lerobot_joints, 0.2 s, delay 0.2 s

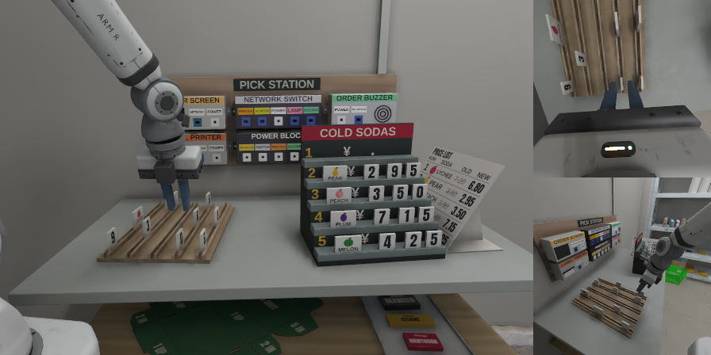R joints 24 2 138 22 25 -49, 424 -125 115, 32 3 -95, 9 -100 -1, 19. Torso joints 417. Camera -226 -404 337, 96 15 -24, 15 -99 -1
{"j1.pos": 24.4, "j2.pos": 2.3, "j3.pos": 137.5, "j4.pos": 22.3, "j5.pos": 25.5, "j6.pos": -48.6, "grip.pos": 17, "t1.pos": 417.3}

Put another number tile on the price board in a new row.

{"j1.pos": 24.4, "j2.pos": 1.3, "j3.pos": 136.9, "j4.pos": 21.0, "j5.pos": 27.1, "j6.pos": -47.1, "grip.pos": 17, "t1.pos": 382.8}
